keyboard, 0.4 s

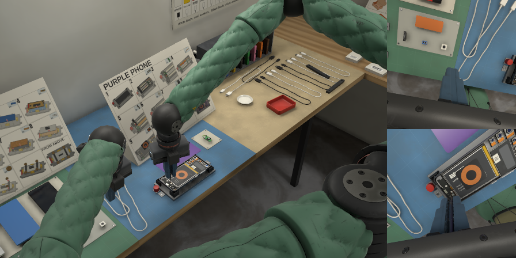R -73 914 900, 0 100 0, 93 0 37, 9. L -226 852 754, -11 99 11, 72 0 69, 0. Base. Camera 994, 0 64 77, 100 0 0

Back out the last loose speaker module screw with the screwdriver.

R> e31 x8
